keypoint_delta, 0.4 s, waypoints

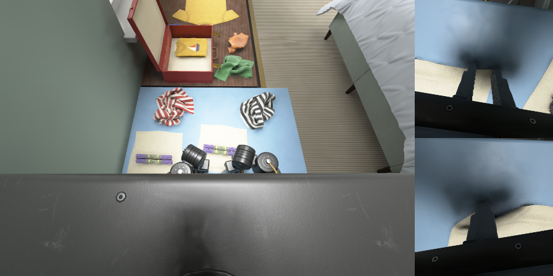R 132 805 190, 0 100 1, -97 0 -25, 0. L -47 805 191, 0 100 0, -99 0 13, 24. Base. Head 0 66. Camera 1618, 0 91 41, 100 0 0

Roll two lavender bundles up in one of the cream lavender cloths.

R519502489505500497495500502 L500501500505500499496500500 B500500500
